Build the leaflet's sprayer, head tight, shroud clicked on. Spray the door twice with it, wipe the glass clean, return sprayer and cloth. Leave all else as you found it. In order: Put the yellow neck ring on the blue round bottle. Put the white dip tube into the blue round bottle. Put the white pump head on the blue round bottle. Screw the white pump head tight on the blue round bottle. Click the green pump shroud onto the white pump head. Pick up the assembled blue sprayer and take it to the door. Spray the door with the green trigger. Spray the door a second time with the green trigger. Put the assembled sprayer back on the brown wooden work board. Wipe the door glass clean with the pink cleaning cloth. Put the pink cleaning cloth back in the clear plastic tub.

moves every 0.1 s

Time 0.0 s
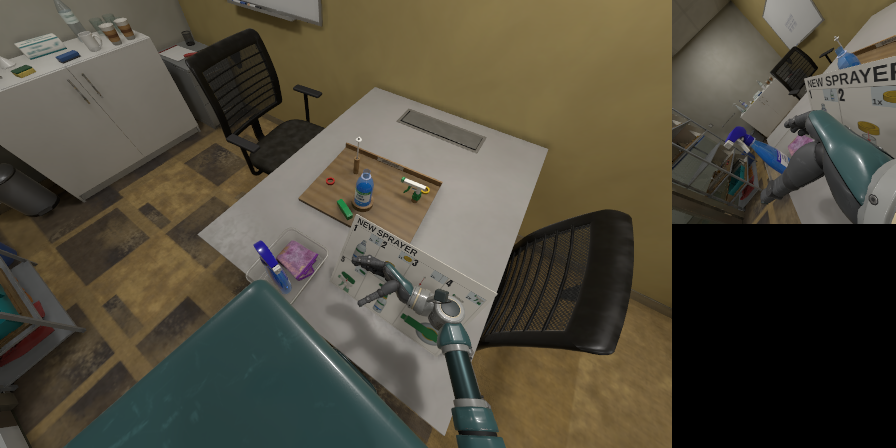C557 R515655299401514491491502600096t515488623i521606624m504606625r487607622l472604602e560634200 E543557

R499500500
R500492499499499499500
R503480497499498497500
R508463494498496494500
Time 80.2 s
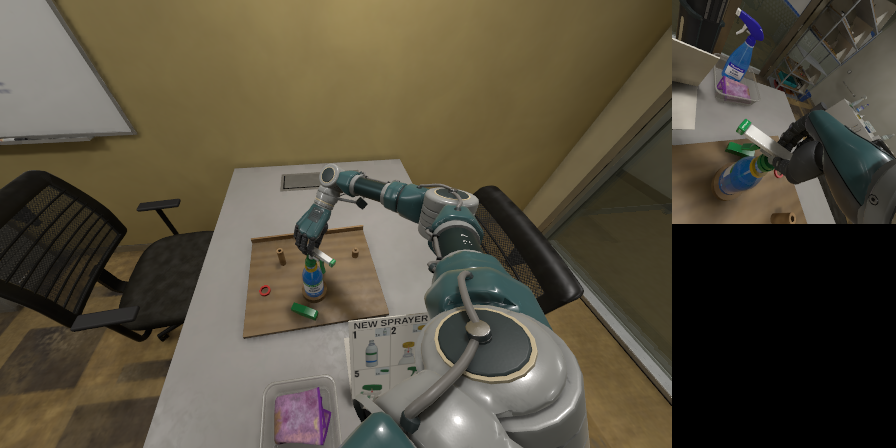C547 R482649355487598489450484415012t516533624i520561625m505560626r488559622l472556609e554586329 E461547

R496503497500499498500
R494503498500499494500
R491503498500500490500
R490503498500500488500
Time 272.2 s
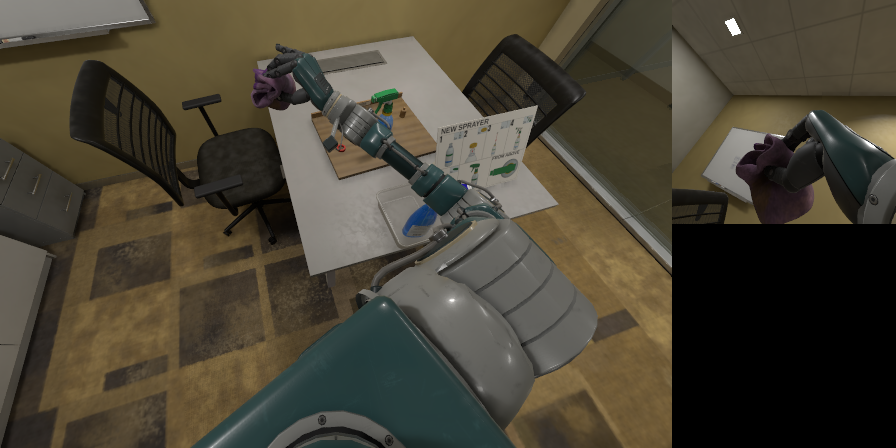C562 R467579379410519540487402518018t522516624i522550625m506549627r487547622l472587610e570609305 E463562

R563487504481524500500
R563489505479525500500
R561494506479526500500
R559498506479527500500t498535490
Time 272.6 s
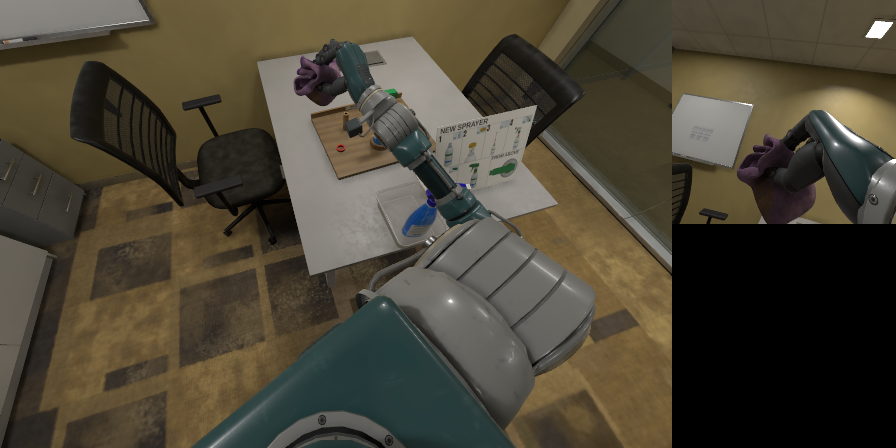C562 R489576382425532558496410544019t520516624i522550625m506550627r487548622l472587610e578614289 E463562

R557503505479527500500e496514475
R554507505479526500500e495510484
R552512505479526499500e491509492
R549518505479527499500e486510498
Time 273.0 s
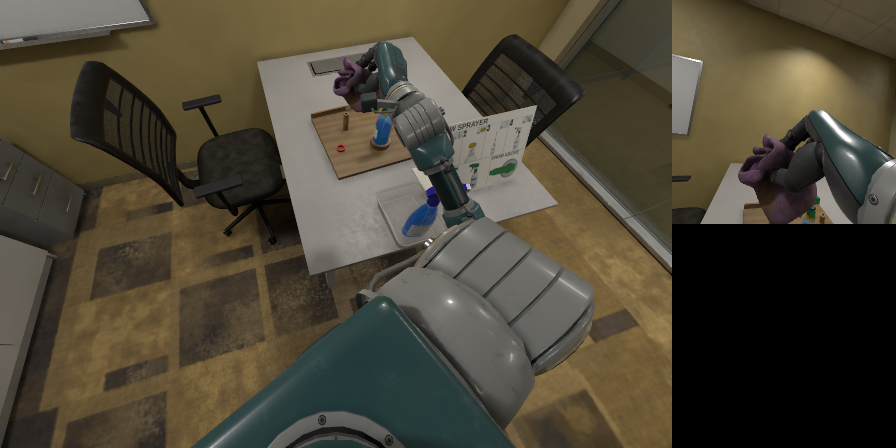C562 R515580385452554569518429568019t517516624i522549625m506550628r487548622l472587610e576619281 E463562

R544523505479527499500e485508504
R541528505479527500500
R538535505478526500500
R536540505478526499500
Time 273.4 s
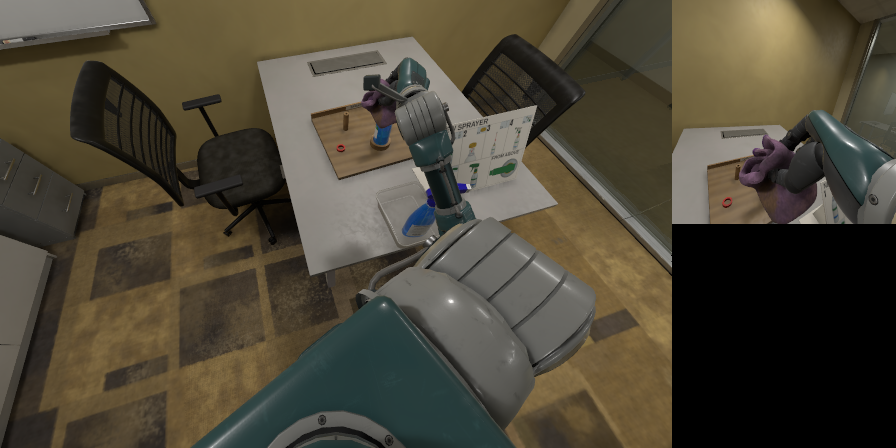C562 R533593387477574564543449575019t515515624i522549625m506550628r487549622l472587610e570622283 E463562

R533546505478526499500
R530551505478527499500e483503514
R526556504479527499500r502494497e482502514
R524559504479526499500t505536490e481502514
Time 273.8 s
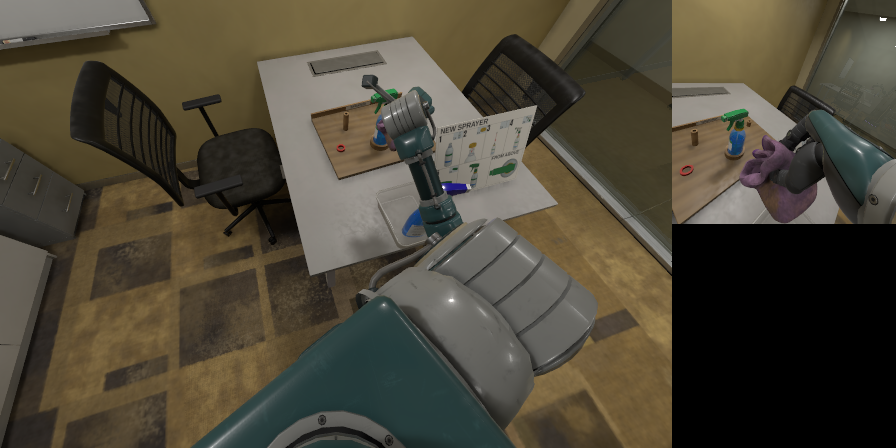C562 R546615389498590544569469566019t513515624i522548625m506550628r487549622l472587610e564624287 E463562

R521563503479525500500e477503514
R519565502480524500500t505536490e477502516
R517566502481523499500
R515565501482522499500
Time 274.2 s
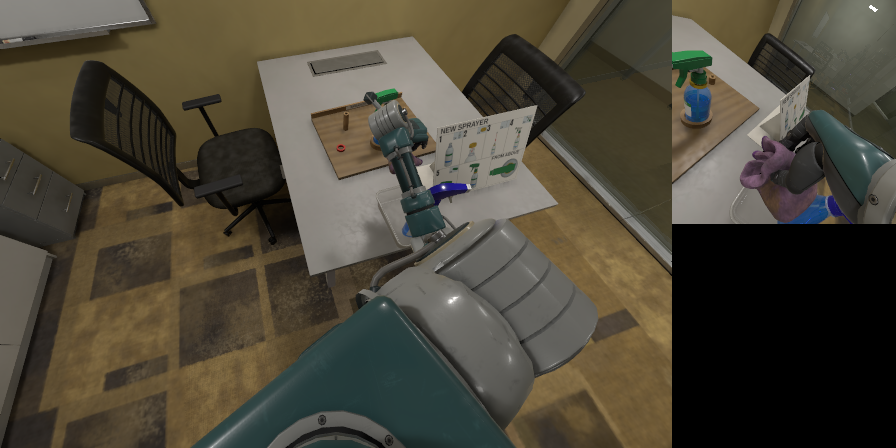C562 R554639389507598520586483549019t511514624i521547625m506550627r488548622l472587610e555625292 E463562

R513562498484519499500
R512559493488515499500
R513552486493510500500
R514545480497505500500e504506487
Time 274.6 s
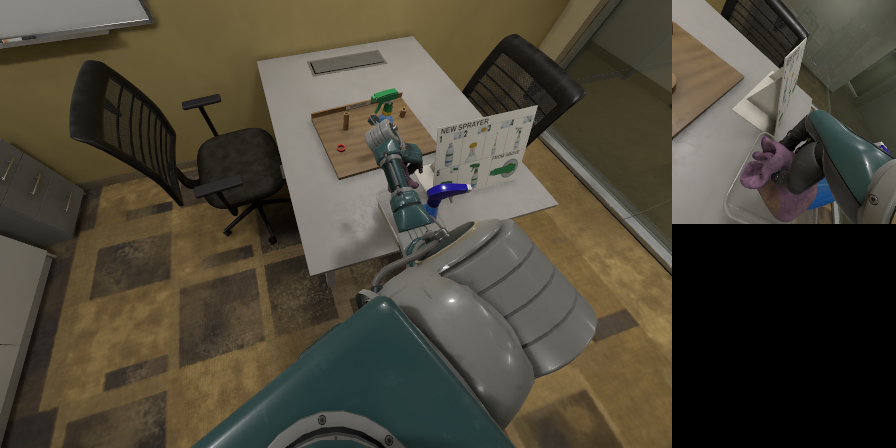C562 R560665385511599500594490531019t510514624i521547625m506550627r488549622l472587610e548625295 E463562

R514538478
R513532480
R508521487
R504512492
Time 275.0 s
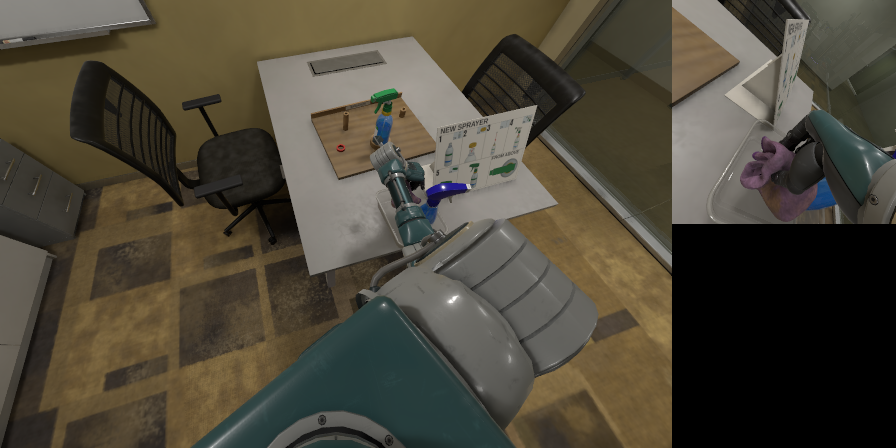C562 R564677379511599500594490531019t510514624i521547625m506550627r488549622l472587610e550628288 E463562

hold
hold
hold
hold
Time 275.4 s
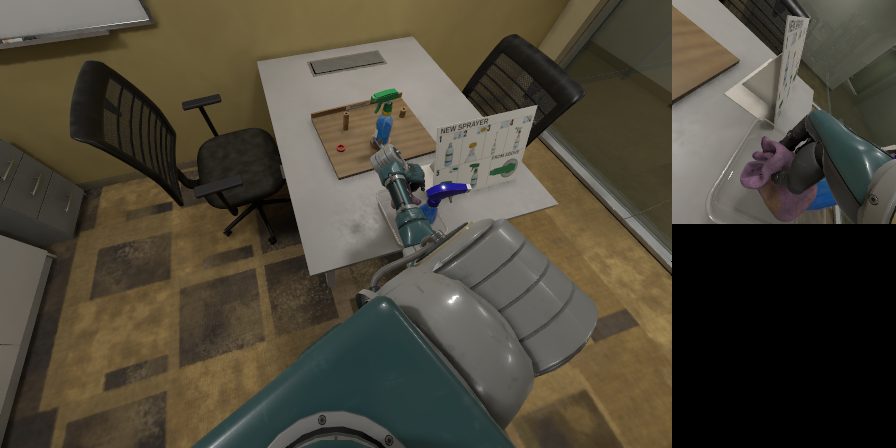C562 R564677378511599500594490531019t510514624i521547625m506550627r488549622l472587610e551628287 E463562

hold
hold
R500506498
R500515497
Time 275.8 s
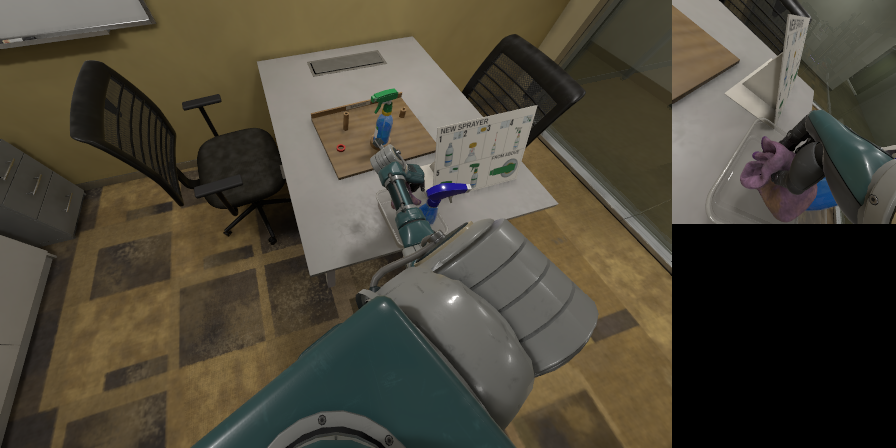C562 R565679378511599500594490531019t510514624i521547625m506550627r488549622l472587610e550628287 E463562

R501527495
R501533494500501500500
R501535494
R501532495
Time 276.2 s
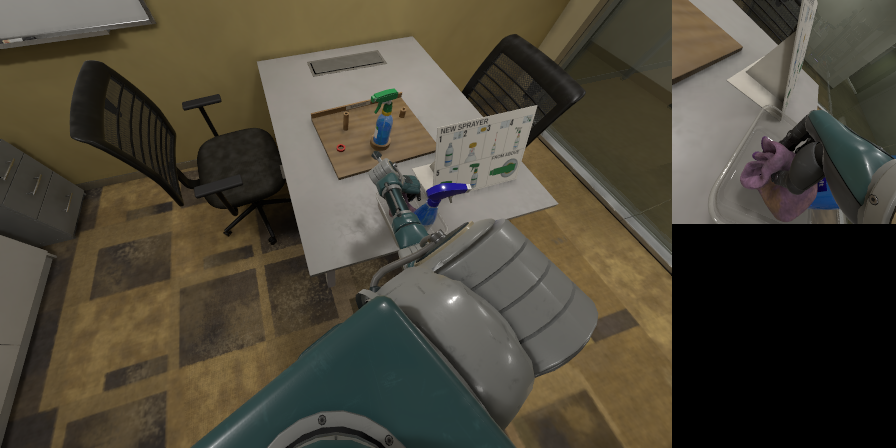C562 R565691377511599500595490531019t510514624i521547625m506550627r488549622l472587610e548629287 E463562

R501527497
R500523498
R499520499
R499517498
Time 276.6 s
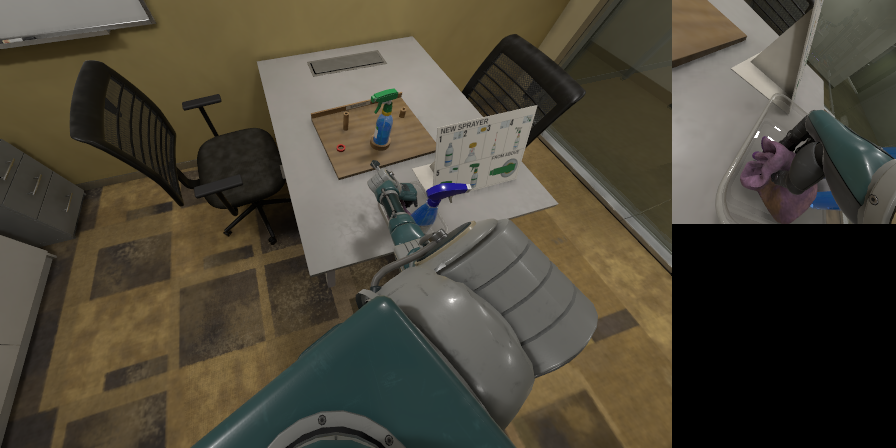C562 R565701376511599500595490531019t510514624i521547625m506550627r488549622l472587610e546629289 E463562

R500511498
R500505499
R500502499r500495497
hold
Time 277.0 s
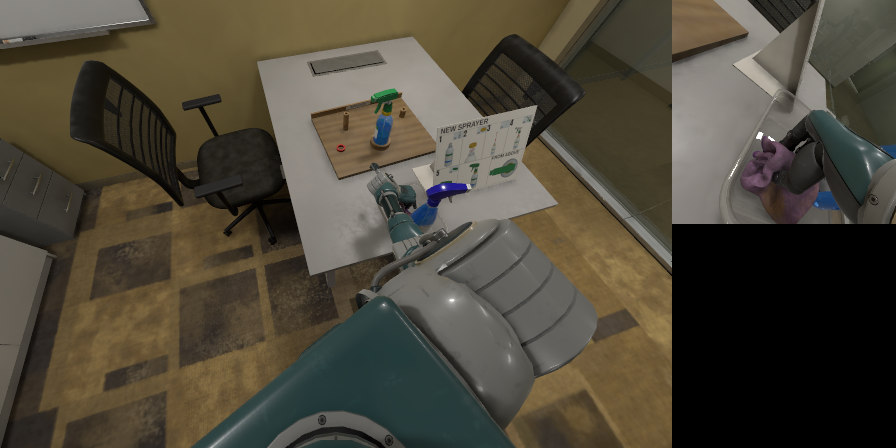C562 R565705376511599500595490531019t510514624i521547625m506550627r487548622l472587610e545628290 E463562

hold
hold
R500499498t507532492i498486493m499491494r501499499l501502499
R500498498t506516499i500508502m498511500r498515502l501503499
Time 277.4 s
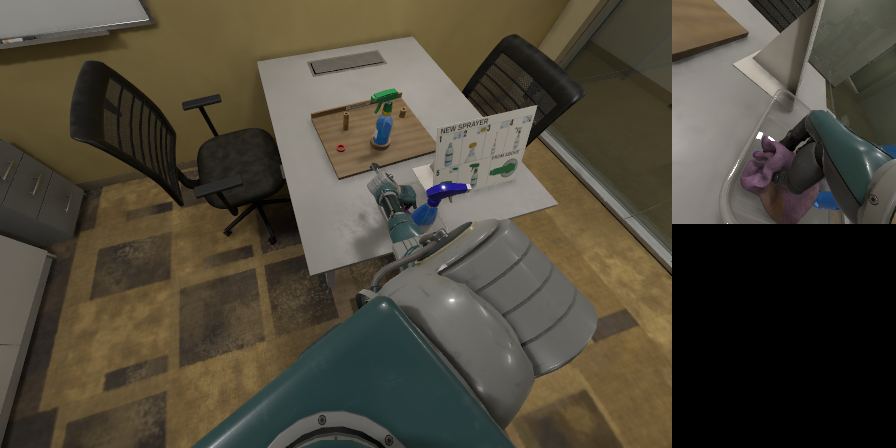C562 R565704376511599500595490531020t510514624i521548625m505551627r487550622l472587610e545628290 E463562

Rt505497501i500533503m498530500r499534501l501503499
Rt505490500i500538500m499538499r500539500
Rt505486500i499534497m500530496r500530498l501504499
Rt503487500i499520496m500517496r501510498
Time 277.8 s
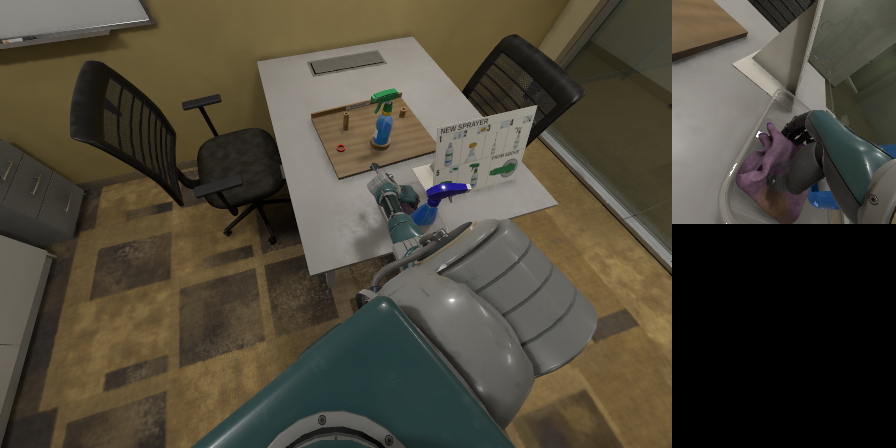C562 R565704376511599500595490531063t514508624i521585626m504587627r486587623l472589609e545628290 E463562

Rt502491500i500506499m500504499r501503499
Ri500499500m500498500
Rm500497501
Rt499506500i500495500m500499500r500496500l500496501
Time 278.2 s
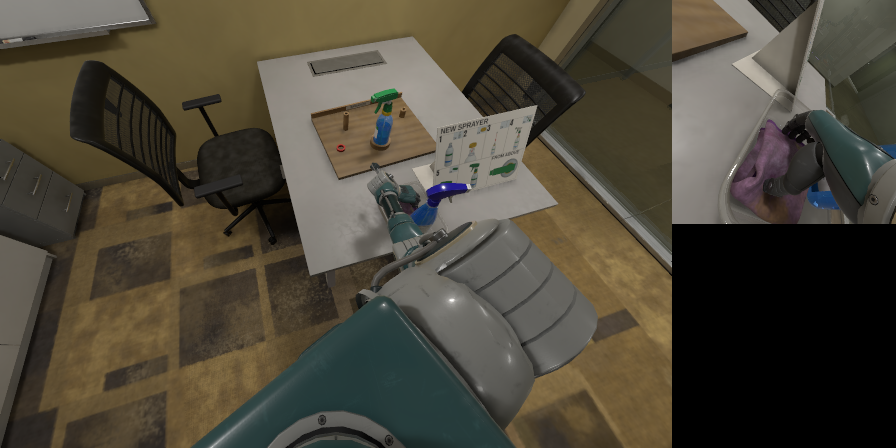C562 R565704376511599500595490530075t516500624i521590625m504590625r487590622l473592608e545628290 E463562

R499499499t499515500i500493500m500498500
R499498499t500522500i500490501m500496500r500495500l500496501
R500495499t500516500i500492500m500495500r500496500l500496500
R501493498t500508500i500494500m500494500r500493500l500494500
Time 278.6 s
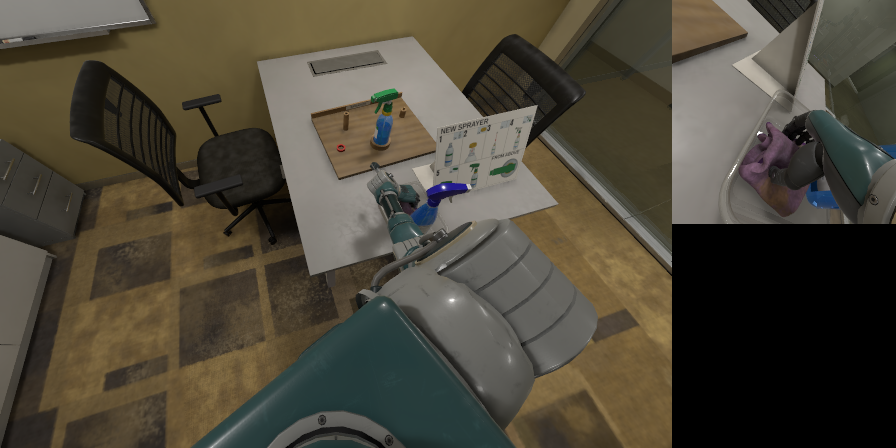C562 R565703376511599500595490530049t516519624i521580625m504586625r487584622l473585609e545628290 E463562

R500491499i500495500m500494500r500491500l500492500
R500488499m500494500r500492500l500493500
R499479501i500497500r500494500l500494500
R499468502i500497500m500497500r500495500l500495500e510499497
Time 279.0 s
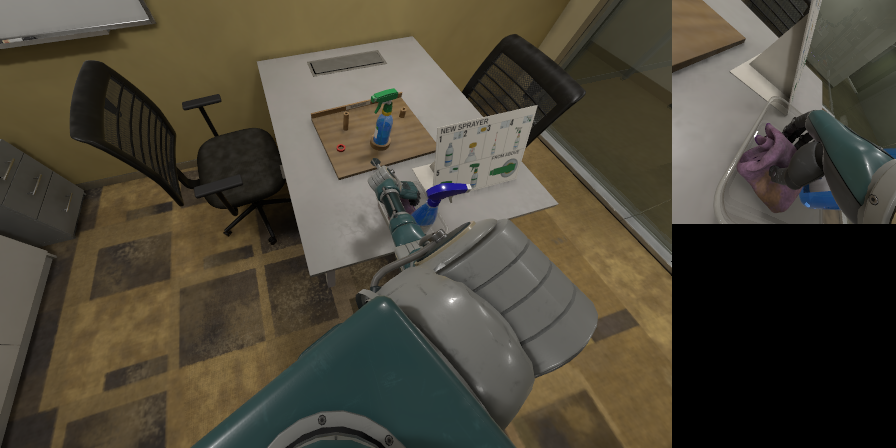C562 R565697377511599500595490530044t515519624i521577625m504580625r487575622l473577609e546629288 E463562

R498456504m500497500l500496500e511498499
R497450505r500497500e509497501
R490448507i500498500m500498500r500498500l500498500
R483449510r500498500l500498500
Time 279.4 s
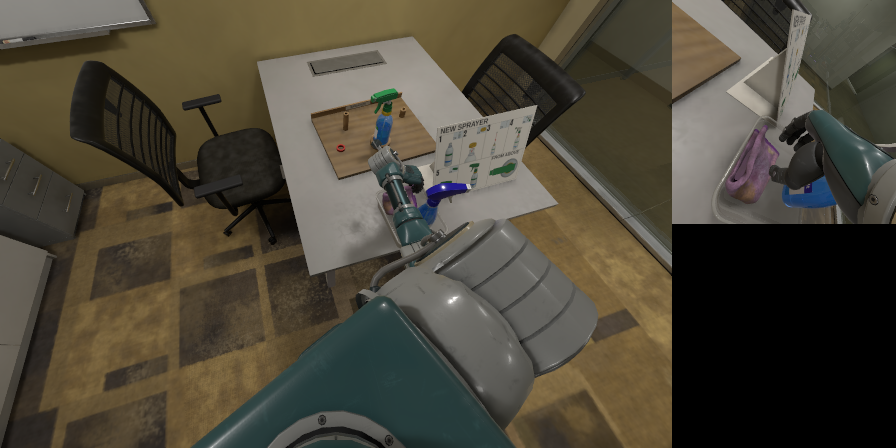C562 R562678380511599500595490530041t515520624i521574626m504577625r487571622l472573609e549628288 E463562

R477450513t500494500i500506500m500503500r500510500l500509500
R474452514t500488500i500512500m500509500r500512500l500516500
R474456513500499500500t500485500i500515500m500512500r500513500l500518499
R477461511r500511499
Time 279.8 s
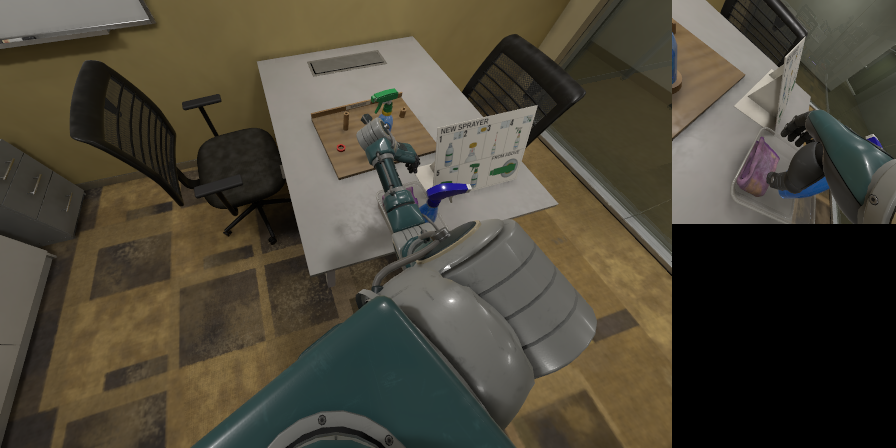C562 R552659385511599500595490531064t515507625i521587626m504587625r487583622l472590609e545626295 E463562

R485473507
R492484503r500505500
R497494500
hold
